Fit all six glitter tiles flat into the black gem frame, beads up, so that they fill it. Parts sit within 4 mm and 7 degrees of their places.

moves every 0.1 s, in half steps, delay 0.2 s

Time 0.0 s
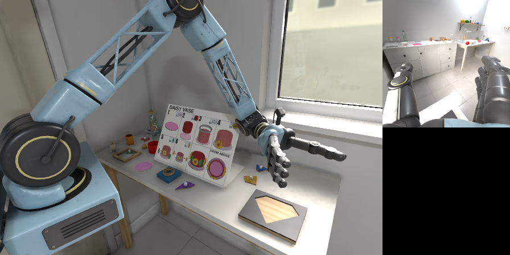C523 R573580369534507406406500466152t500408676i530590678m500590678r470590678e493477417

hold
Ri500503499r500503499
Ri500513494r500513494
Ri500520490r500520490
Ri500528483r500528483
Ri500522485r500522485
Ri500512491r500512491
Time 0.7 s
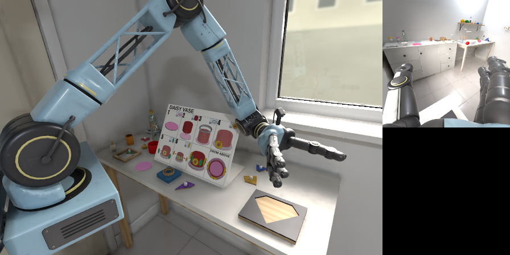C523 R573580369534507406406500466152t500408676i530605671m500590678r470605671e493477417

Ri500506495r500506495
Ri500503497r500503497
hold
R500500500502500499500t500504500i500502498m500497500r500502498
R501500502506498499500t500507500m500493500
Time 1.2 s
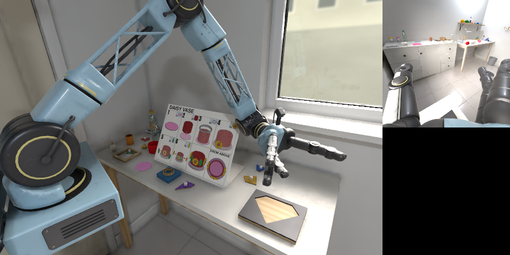C523 R573580369534507406406500466152t500407676i530623659m500590678r470623659e493477417

R503498501513496500500t500510500m500490500
R504496503521494500500t500510500m500490500
R507496505530494500500t500510499m500490499
R509496509538490500500t500508499m500490499
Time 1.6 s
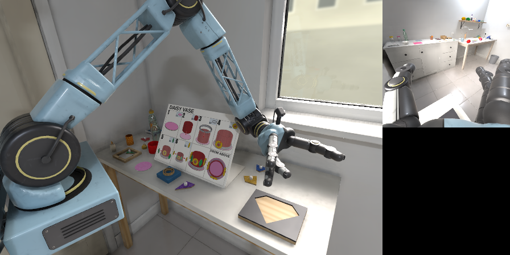C523 R574581370535511407406502465145t500414676i530622660m500583679r470622660e492475415

R511494512549488498500t500507499m500489499
R513492516555486497500t500506500m500489500
R516492521562486496500t500507500m500489500
R517492527564486497500t500507500m500489500
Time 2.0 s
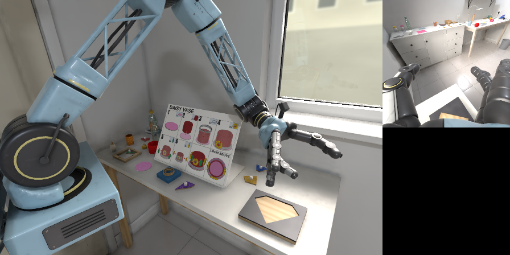C523 R576580372541533415409512461121t500425676i530622660m500570678r470622660e486463406

R516492534567486498500t500508500m500489500
R518494538567488498500t500509500m500489500
R518498547566490496500t500509500m500488498
R520500553564492497500t500509500m500488493
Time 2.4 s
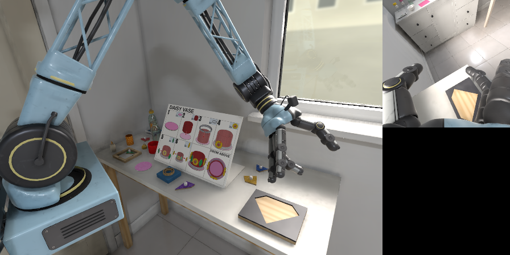C523 R579580378549563440413531462101t500432676i530622660m500556678r470622660e477448389

R516504564565494499500t500509500m500488488
R518510572565496499500t500509500m500489485
R517520582562500501500t500509500m500490489
R515532592558506503500t500510496m500491494
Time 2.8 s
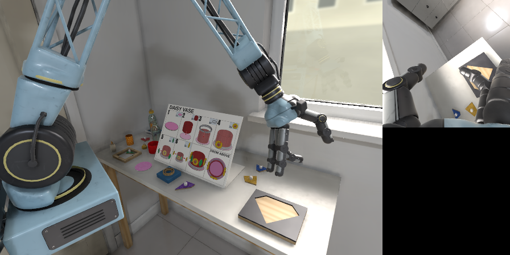C523 R583580389553581475415547475075t500442676i530622660m500540671r470622660e471441376

R516544601552510504500t500511491m500490498
R516554605544512506500t500511486m500490499
R518562609536514508500t500510485m500495500
R519568608531518511500t500510489m500495500
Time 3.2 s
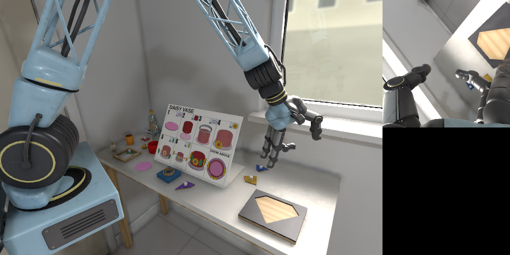C523 R586585408552585506415552499051t500454673i530622660m500528660r470622660e476443372

R512572607524518514500t500509494m500496500
R504576605518520520500t500507499
R488576600511520528500t500506501
R468576592506520536500t500506501
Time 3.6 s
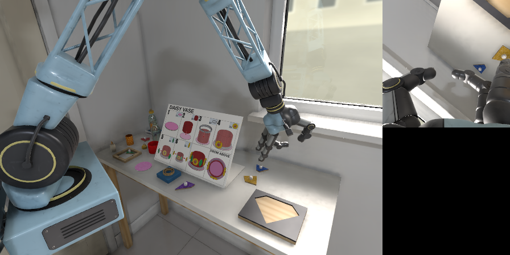C523 R589598430547586518412544520031t500467657i530622660m500521660r470622660e489453377

R451568578502518542500t500506500
R438562565500516546500t500505500
R436558550499514544500t500505500
R438556536497510540500t500501499i500502498m500497499r500502498
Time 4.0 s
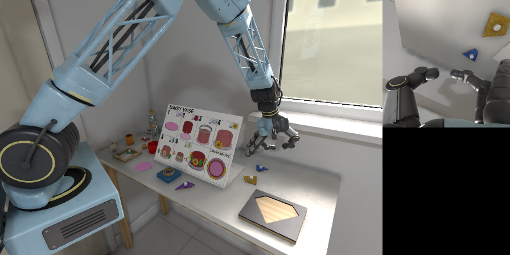C523 R583613448528594516409522534022t500474658i530622659m500519660r470622660e503466380

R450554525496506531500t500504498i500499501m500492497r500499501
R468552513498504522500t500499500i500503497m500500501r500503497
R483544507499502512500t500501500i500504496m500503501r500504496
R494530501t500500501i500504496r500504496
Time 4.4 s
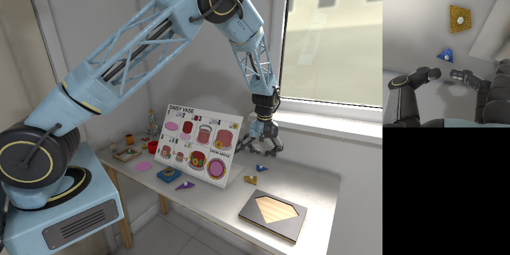C523 R570624456503599513409498542016t500477657i530621660m500516659r470621660e513478381

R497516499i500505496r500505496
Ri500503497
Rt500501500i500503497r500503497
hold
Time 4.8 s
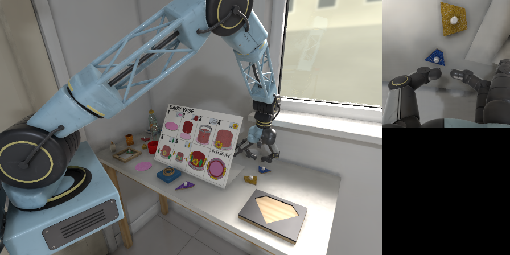C523 R568631457498599512410493542018t500478658i530622660m500519660r470622660e517484382

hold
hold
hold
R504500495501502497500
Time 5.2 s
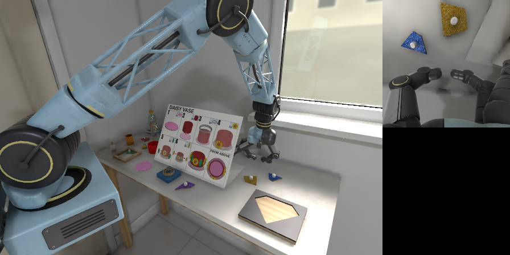C523 R568631457498599512410493542018t500478658i530625657m500519660r470625657e517484382

R509498488
R518496474501504493500
R525492462501506490500
R531492447501506493500
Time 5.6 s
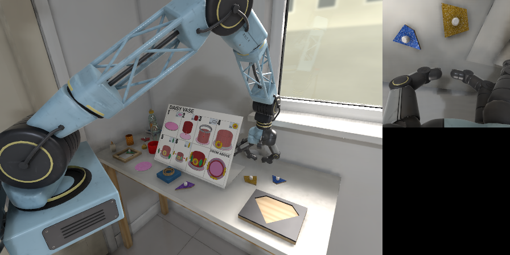C523 R569631456500599513410494543017t500479658i530625657m500519660r470625657e516483381

R533494439499508498500
R526510447499506503500
R516522466498504505500
R506526486
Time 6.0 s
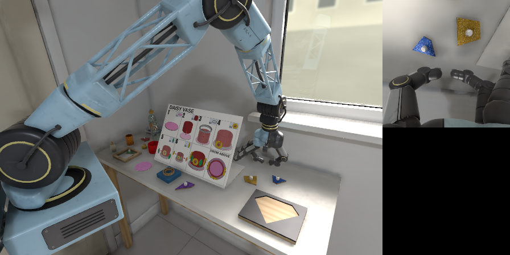C523 R575629447504599513412498547017t500479658i530625657m500519660r470625657e516480376

R504520495
R500510500
R498504501
hold
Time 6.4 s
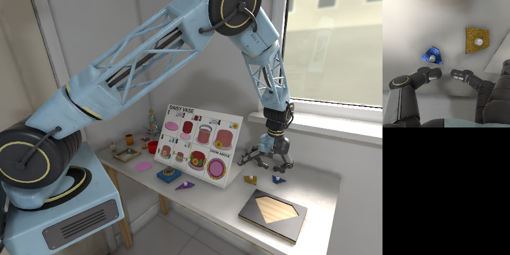C523 R577634442502599512413496549017t500479658i530625657m500519660r470625657e519484374

hold
hold
R504498495499502498500
R508496489498506496500
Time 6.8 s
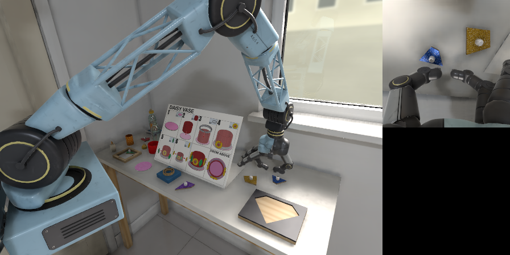C523 R577634442502599512413496549017t500479658i530625657m500519660r470625657e519484374

R513492482495514498500
R517490473493518499500
R517496468491520505500
R514504467491520509500
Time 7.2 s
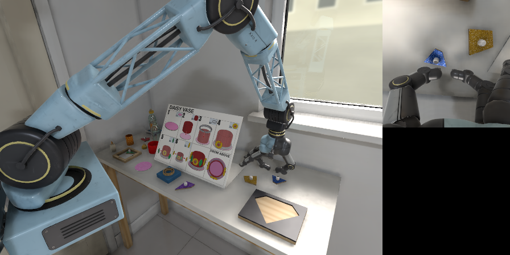C523 R579633439504599510416498554017t500479658i530625657m500519660r470625657e518483375

R509510475492514511500
R503508485495508507500
R501504493497504504500
hold
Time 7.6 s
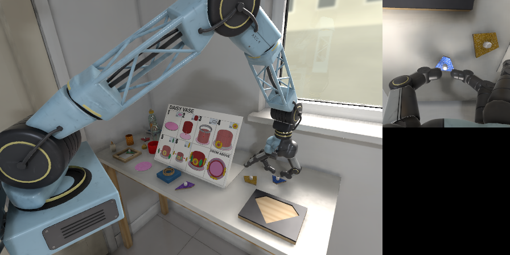C523 R581634434499600504423497564017t500479658i530625657m500519660r470625657e519484376

hold
hold
hold
R500502500
R498506496
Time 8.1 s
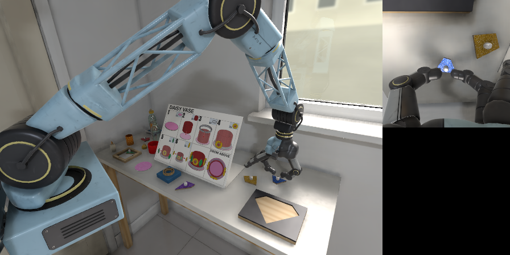C523 R581635433499600503424497565017t500479658i530625657m500519660r470625657e519485376

R496510497
R497510495
R499512498
R499512498
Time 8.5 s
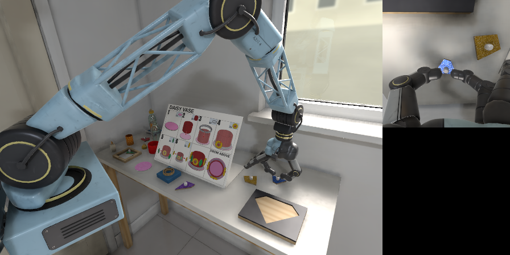C523 R581636433499600504424497565017t500479658i530625657m500519660r470625657e519486376

R498512501
R498512501
R501512502
R505512504
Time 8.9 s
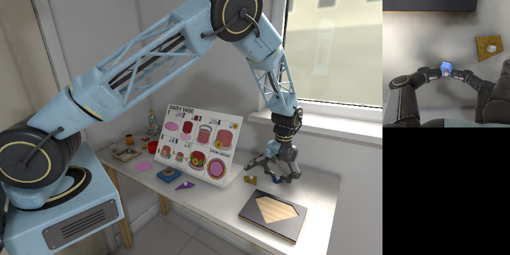C523 R581638432499600503424497565017t500479658i530625657m500519660r470625657e520487376

R506510506
R504508507
R499498498
hold
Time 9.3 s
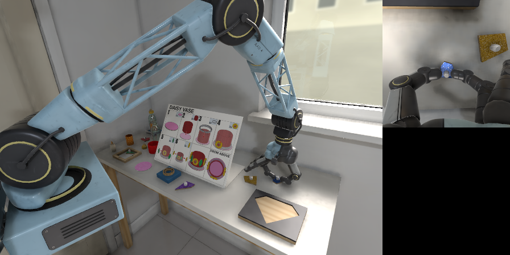C523 R582640433499600503424497565017t500479657i530625657m500519660r470625657e521489377

Rt500499501
hold
hold
hold
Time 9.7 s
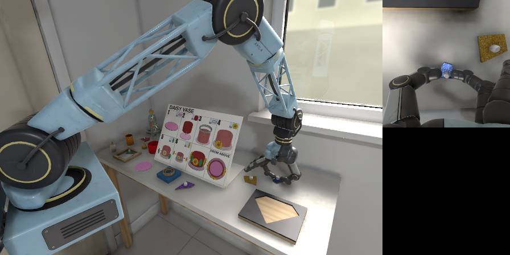C523 R581640433499600503424497565017t500479658i530625657m500519660r470625657e521489377

Rt500503500m500497500
Rt500505500m500496500
Rm500496500
Rt500504500m500495500
Rt500503500m500495500
Rt500499500m500499500
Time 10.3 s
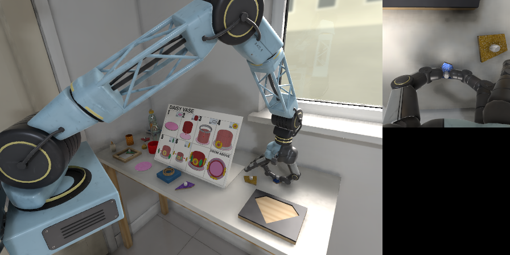C523 R581640433499600503424497565011t500482658i530625657m500516660r470625657e521489377

Rt500499499i500495504m500499498r500495504
Rt500501499i500493506m500497498r500493506
Ri500493506r500493506
Ri500494505m500498500r500494505
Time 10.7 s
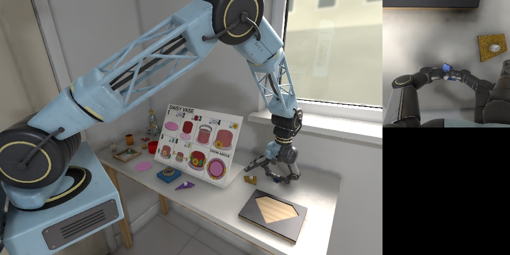C523 R581640433499600503424497565008t500483658i530624657m500514660r470624657e521489377

R500496500t500500501i500506495m500501502r500506495
R500490500t500503501m500498502
R500476500501502497500t500504501m500496501
R499462498500506496500t500505500m500495500
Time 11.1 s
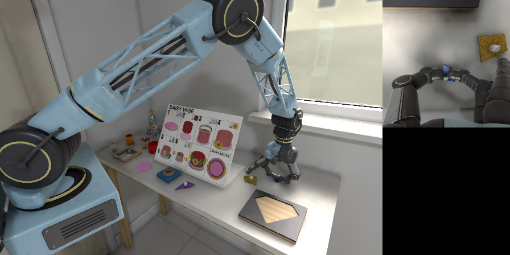C523 R581640433499600503424497565005t500484657i530618663m500512659r470618663e521489377

R500458496502510495500t500505500m500496500
R500476496501508497500t500500499m500498499
Rt500501499i500496503m500497498r500496503
R500502500t500501499i500494505m500496498r500494505
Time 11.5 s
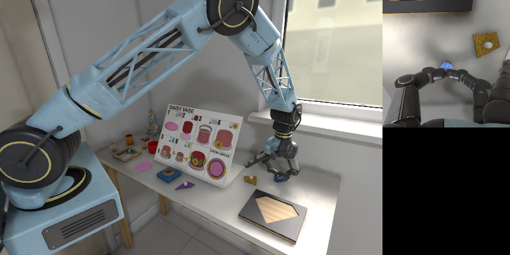C523 R581633433501600504426498567000t500488658i530625657m500509661r470625657e518483377

Rt500502499i500493506r500493506
Ri500493505r500493505
Ri500494504r500494504
Ri500496503r500496503
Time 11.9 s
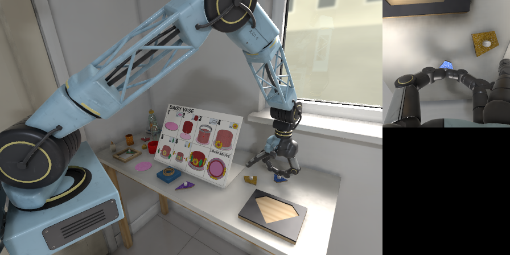C523 R581633432502600504427498569000t500488658i530620661m500508660r470620661e517482376

hold
Ri500499501r500499501
hold
R502502504500502500500t500501499i500501500m500499499r500501500
R507506508499504498500t500497499i500505496m500504499r500505496
R508508511500506500500t500492500i500509493m500510500r500509493
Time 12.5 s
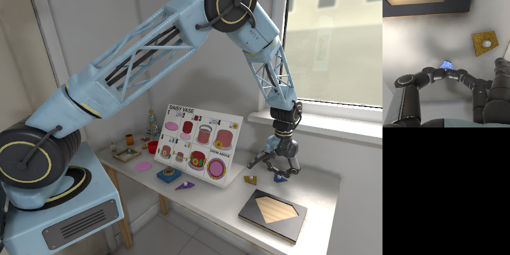C523 R581633432502600504427498568000t500488658i530613666m500507660r470613666e517482376

R509508513502508504500t500491501i500505495m500511500r500505495
R506506511t500493500i500510492r500510492
R503504505i500505496r500505496
hold
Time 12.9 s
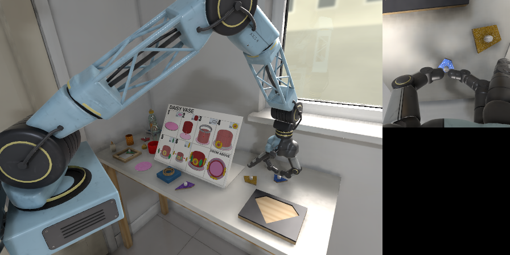C523 R583634434501600504430498571010t500482658i530619662m500515660r470619662e518485378

Ri500503497r500503497
R500500500
hold
hold
